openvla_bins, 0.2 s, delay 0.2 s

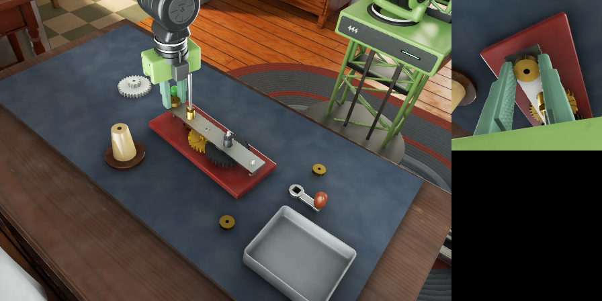R -116 -106 834, -5 68 73, 82 -39 42, 26. Camera 606, 5 -69 -73

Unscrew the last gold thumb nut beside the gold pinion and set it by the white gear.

128 128 128 131 84 81 0
